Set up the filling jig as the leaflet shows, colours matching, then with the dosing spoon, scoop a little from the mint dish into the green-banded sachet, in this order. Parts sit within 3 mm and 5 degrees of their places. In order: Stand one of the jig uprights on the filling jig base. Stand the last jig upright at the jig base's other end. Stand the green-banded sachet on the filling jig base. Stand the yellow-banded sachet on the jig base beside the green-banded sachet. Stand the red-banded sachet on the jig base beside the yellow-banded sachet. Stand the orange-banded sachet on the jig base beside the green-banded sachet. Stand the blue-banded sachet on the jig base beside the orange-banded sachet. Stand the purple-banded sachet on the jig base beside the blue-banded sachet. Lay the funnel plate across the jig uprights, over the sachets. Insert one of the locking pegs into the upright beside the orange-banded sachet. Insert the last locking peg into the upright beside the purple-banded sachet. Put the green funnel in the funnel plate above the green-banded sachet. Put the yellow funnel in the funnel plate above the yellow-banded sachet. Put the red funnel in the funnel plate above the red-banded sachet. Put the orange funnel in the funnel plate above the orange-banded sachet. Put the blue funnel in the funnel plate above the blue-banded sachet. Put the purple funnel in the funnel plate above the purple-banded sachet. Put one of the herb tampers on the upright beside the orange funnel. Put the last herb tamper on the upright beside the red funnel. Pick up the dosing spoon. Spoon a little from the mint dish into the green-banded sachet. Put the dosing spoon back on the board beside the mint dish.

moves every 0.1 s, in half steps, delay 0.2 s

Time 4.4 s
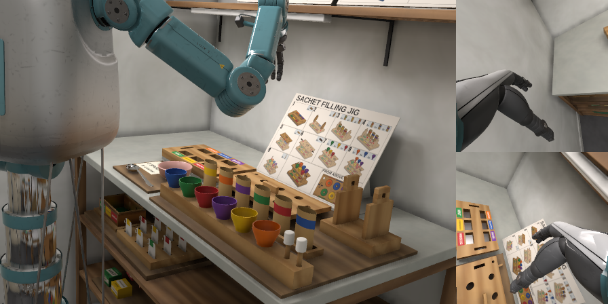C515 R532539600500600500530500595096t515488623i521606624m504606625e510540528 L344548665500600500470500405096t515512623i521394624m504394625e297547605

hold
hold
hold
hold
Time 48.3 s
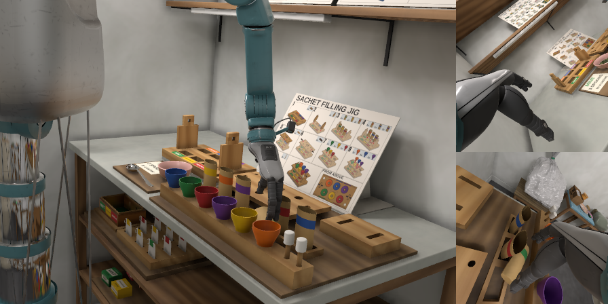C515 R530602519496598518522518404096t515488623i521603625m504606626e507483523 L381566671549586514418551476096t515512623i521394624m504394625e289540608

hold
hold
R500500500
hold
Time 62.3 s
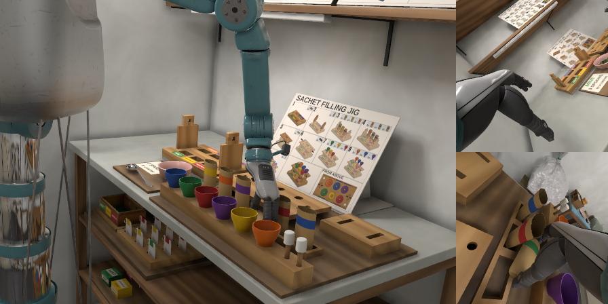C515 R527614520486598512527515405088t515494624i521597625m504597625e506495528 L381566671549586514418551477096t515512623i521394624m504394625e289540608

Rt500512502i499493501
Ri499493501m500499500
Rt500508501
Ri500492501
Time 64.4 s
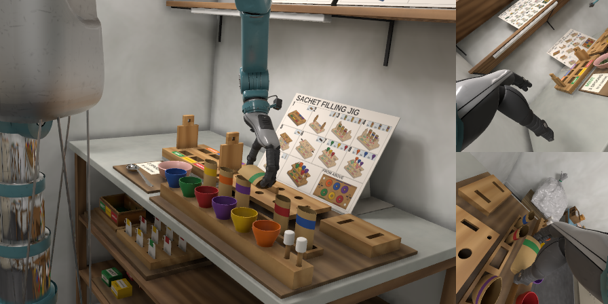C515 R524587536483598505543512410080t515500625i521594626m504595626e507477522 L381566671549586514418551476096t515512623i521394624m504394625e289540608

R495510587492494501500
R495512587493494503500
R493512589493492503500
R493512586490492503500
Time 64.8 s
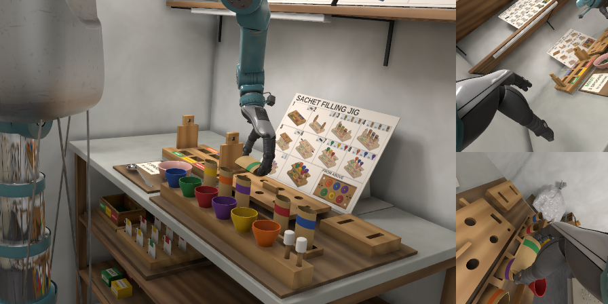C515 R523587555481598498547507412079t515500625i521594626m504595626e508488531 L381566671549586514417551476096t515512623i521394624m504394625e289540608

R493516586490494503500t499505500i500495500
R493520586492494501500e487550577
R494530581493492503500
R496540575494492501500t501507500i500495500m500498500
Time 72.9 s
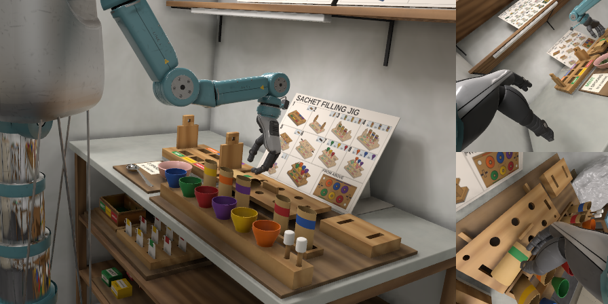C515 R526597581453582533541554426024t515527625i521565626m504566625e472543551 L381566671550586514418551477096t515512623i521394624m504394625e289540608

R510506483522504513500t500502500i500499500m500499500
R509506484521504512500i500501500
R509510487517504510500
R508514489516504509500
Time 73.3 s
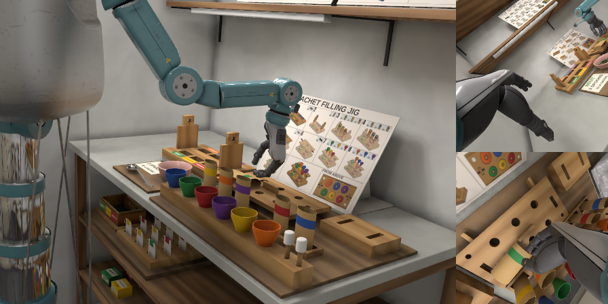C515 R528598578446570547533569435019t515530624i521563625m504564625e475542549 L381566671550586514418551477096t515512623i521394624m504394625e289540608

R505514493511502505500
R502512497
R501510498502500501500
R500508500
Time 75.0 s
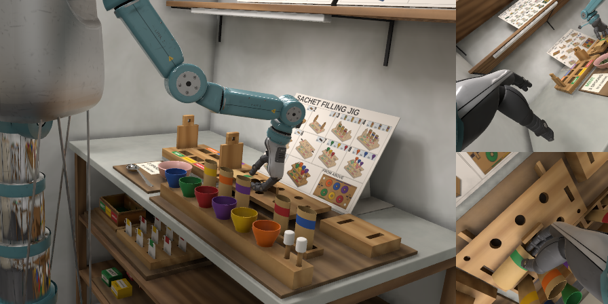C515 R526606580443563553529575440020t515529625i521564625m504564625e476541550 L381566671549586514418551476096t515512623i521394624m504394625e289540608

R500500500
Rt500504500i500498500m500497500
Rt500506500i500496500m500495500
Ri500496500m500495500
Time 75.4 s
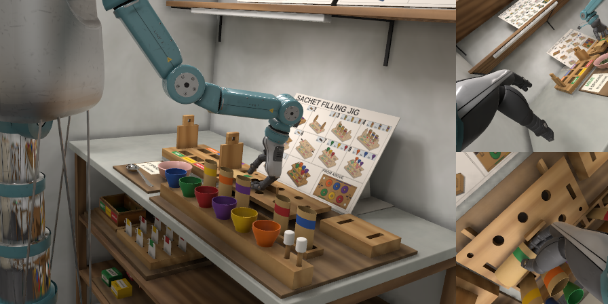C515 R525606581443563553529575441020t515529625i521564625m504564625e476541550 L381566671549586514418551477096t515512623i521394624m504394625e289540608

Rt500505500i500495500m500495500
Rt500505500i500495500m500495500
Rt500505500i500495500m500495500
Rt500500499m500499499
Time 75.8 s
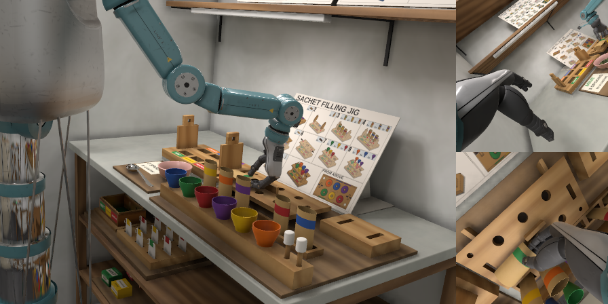C515 R525606581443563553529575441008t515535625i521559625m504558626e476541550 L381566671549586514418551477096t515512623i521394624m504394625e289540608

Rt500505498i500498499m500499499
Rt501509497i500497499m500499499
Rt501510497i500496498m500496498
Rt501509498i500494498m500495498
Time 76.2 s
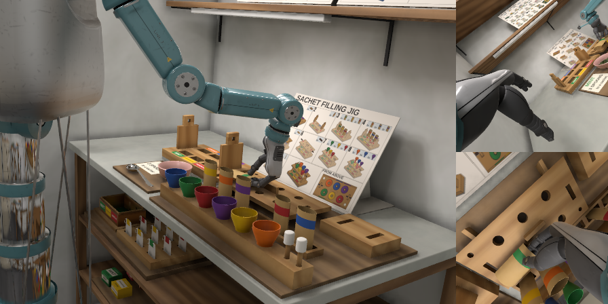C515 R525606581443563553529575441005t515536624i521556625m504556625e476541550 L381566671549586514418551477096t515512623i521394624m504394625e289540608

Rt501507498i499495498
hold
Rt501508498
Rt501509497i500495498
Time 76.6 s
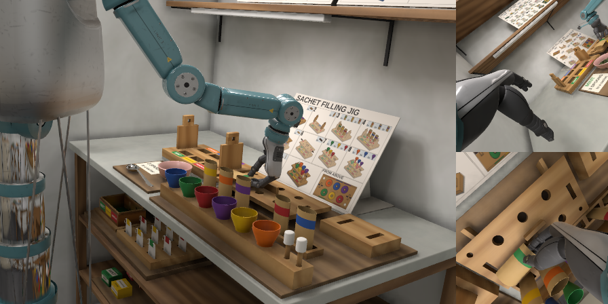C515 R525606581443563553528575441002t515538624i521555625m504555625e476541550 L381566671550586514418551477096t515512623i521394624m504394625e289540608

Rt501508498
Rt500507498
R499494502t500508498i500494498
R498480503498500499500t500507498
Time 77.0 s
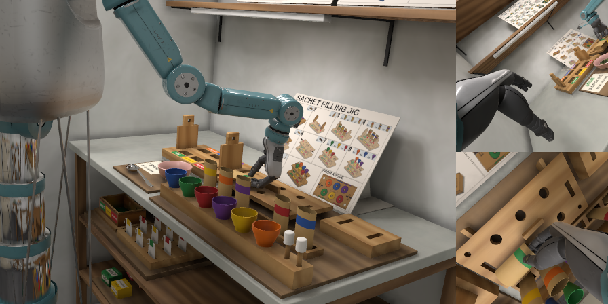C515 R525606581443563553528575441002t515538624i521556625m504555625e476541550 L381566671549586514418551477096t515512623i521394624m504394625e289540608

R497468505t499506498i500495498
R497464505
R494464505500500500500t499506498i500494498
R497460505t499507498
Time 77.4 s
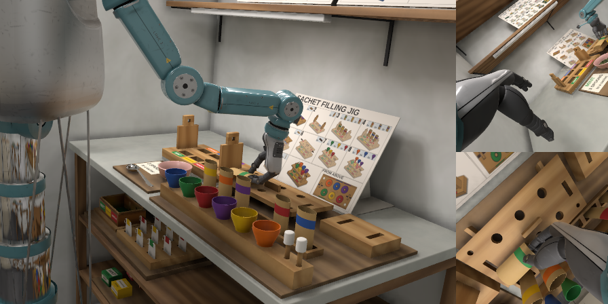C515 R525602581444564553529575440002t515539624i521557625m504555625e474542550 L381566671549586514418551476096t515512623i521394624m504394625e289540608

R498456503t499507498i499490497
R500454500
R498462499m500496498
R500474500
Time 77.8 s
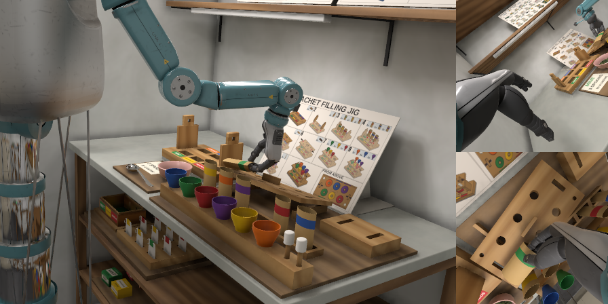C515 R524593582444564553529575440001t514540624i521556625m504554625e474543550 L381566671549586514418551477096t515512623i521394624m504394625e289540608

R499484502t500508497
R500492500
R500496500
hold
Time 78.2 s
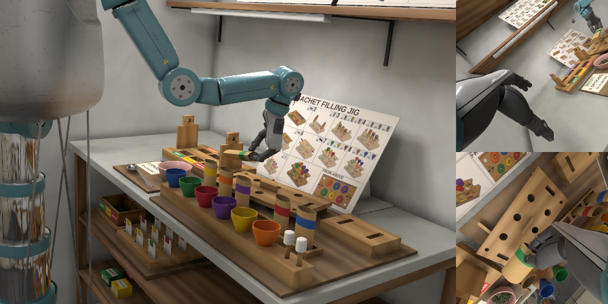C515 R524588582444564553529575440000t514539624i521556625m504554625e474543550 L381566671549586514418551476096t515512623i521394624m504394625e289540608

hold
hold
R503478500e522488442
R500454503501500498500e534480414
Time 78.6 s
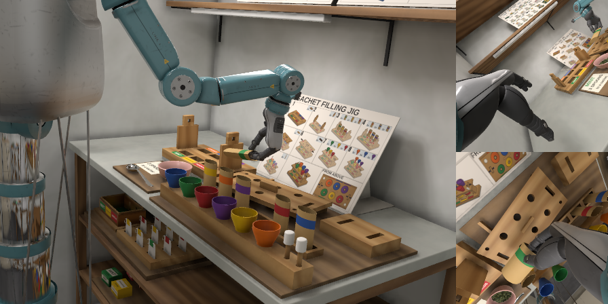C515 R524588582444564553529575440000t514539624i521555625m504554625e474542550 L381566671549586514418551477096t515512623i521394624m504394625e289540608

R489434509502494494500e533472416
R481422523504488488500e530470430
R471438538504482481500e522474445
R462466547503478475500e512482459
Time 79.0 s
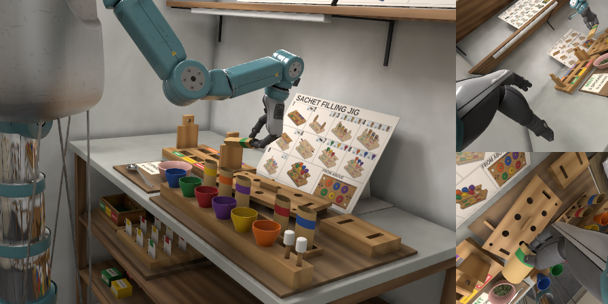C515 R522575585445567551535573442000t514539624i521555625m504554625e481537533 L381566671549586514418551477096t515512623i521394624m504394625e289540608

R461486551505476472500e509484467
R461498551505474472500e511484471
R460506550505474472500e506492485
R461508551505476472500e497502498
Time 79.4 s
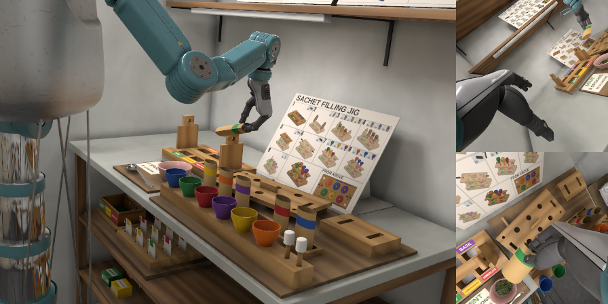C515 R515571595452576543559565452000t514539624i521555625m504554625e483533526 L381566671549586514418551476096t515512623i521394624m504394625e289540608

R461508551505476472500t499508498
R461506551505476472500
R461508548505476472500
R461508548506476470500
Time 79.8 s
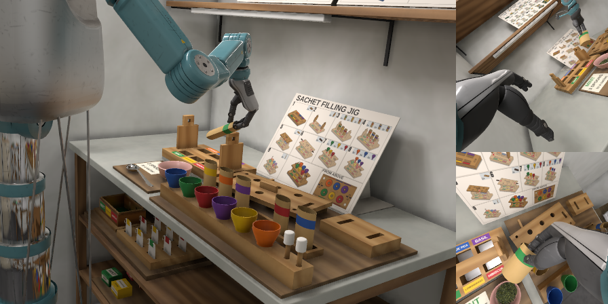C515 R507573605462584538579551466000t514539624i520555625m504554625e483534527 L381566671549586514418551477096t515512623i521394624m504394625e289540608

R461508548506476470500
R462508549504476471500
R462508549504476471500
R461508548505474472500
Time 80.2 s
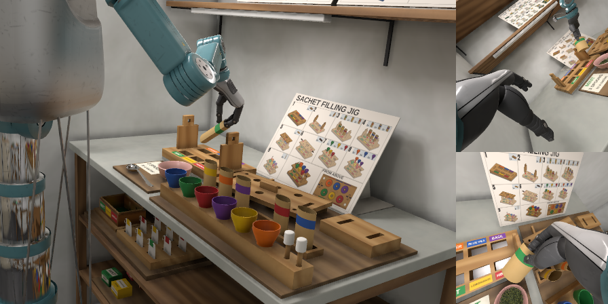C515 R499575615475590535593533483000t514539624i520555625m504554625e481536531 L381566671549586514418551476096t515512623i521394624m504394625e289540608

R461508548505476472500e481518523
R461508548504476471500
R461508548505476469500
R461510548505476469500
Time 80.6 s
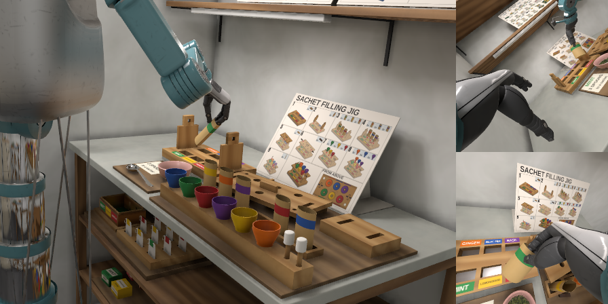C515 R491577626488593534599512502000t514539624i520555625m504554625e478540537 L381566671549586514417551477096t515512623i521394624m504394625e289540608

R461510548505476472500
R459510547505476472500
R462510547504474471500
R462510547504474471500
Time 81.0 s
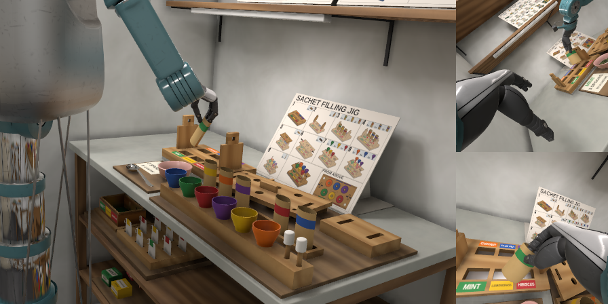C515 R483579636503593536597489520000t514539624i520555625m504554625e474542542 L381566671549586514417551476096t515512623i521394624m504394625e289540608

R462510547505476472500
R459510547505476472500e486506530
R459514547505476472500
R463518545505476472500
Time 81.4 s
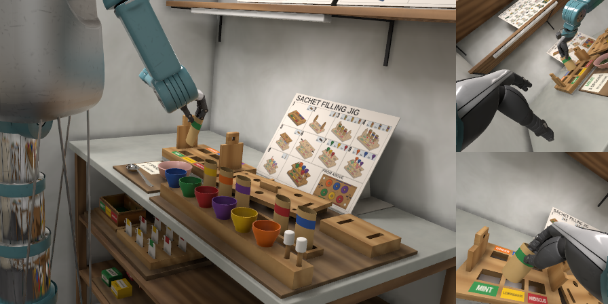C515 R476581647516590540588468536000t514539624i520555625m504554625e471544549 L381566671549586514417551476096t515512623i521394624m504394625e289540608

R471530538505480476500
R478538528503484482500
R487534515501490491500
R494524505501496496500
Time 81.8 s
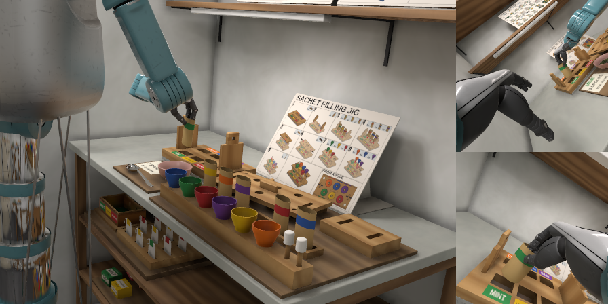C515 R469587655526585546574452547000t514539624i520555625m504554625e466546554 L381566671549586514418551476096t515512623i521394624m504394625e289540608

R499514502
hold
R501502498
hold
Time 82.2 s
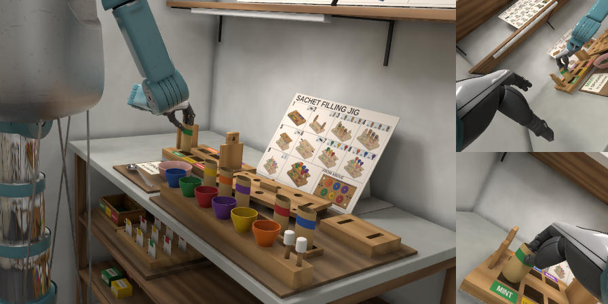C515 R469590656526584547572451548000t514539624i520555625m504554625e465546555 L381566671549586514418551477096t515512623i521394624m504394625e289540608

hold
R500500500
hold
R500502500499504502500
R502502501498506503500
R503502502498506503500
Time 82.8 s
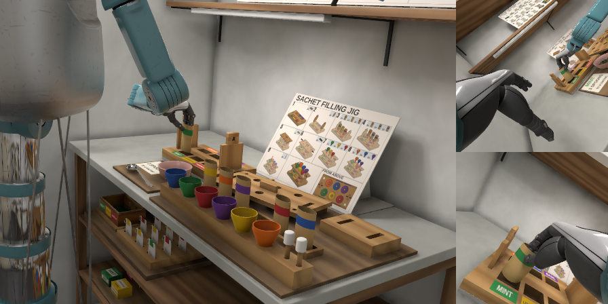C515 R469590656526585546573451548000t514539624i520555625m504554625e465547555 L381566671549586514418551477096t515512623i521394624m504394625e289540608

R503502502498506503500
R502508501
R500514500
R500510497498500499500
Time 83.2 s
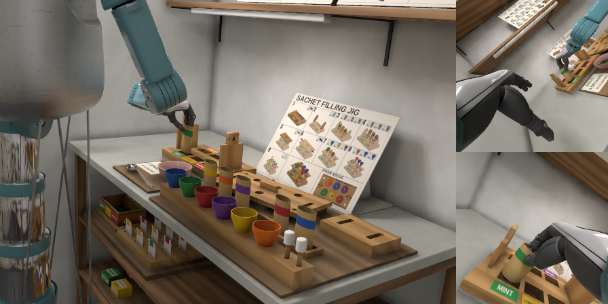C515 R469591656526586544576454546000t514539624i520555625m504554625e463547556 L381566671549586514418551476096t515512623i521394624m504394625e289540608

R502504497495500497500
R499506502493500495500
R494512508492500494500
R493520510492500494500
